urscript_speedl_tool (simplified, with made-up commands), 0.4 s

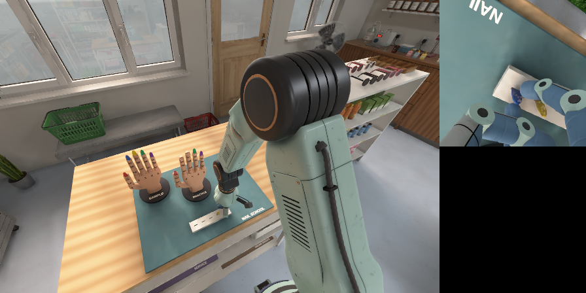R 25 671 351, 0 100 0, -90 0 -44, 26, tips 0 28 102, 15 9 147, -15 9 147. Base. Camera 712, 0 68 73, 100 0 0

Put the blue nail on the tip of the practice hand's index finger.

speedl(in_tool([0.000, 0.000, 0.000, 0.00, 0.00, 0.00]), a=5)
rq_move(216)
set_thumb([0.000, 0.000, -0.003])
set_index([-0.004, -0.005, 0.000])
set_middle([0.003, -0.004, 0.000])
set_base([0.000, 0.000, 0.000])
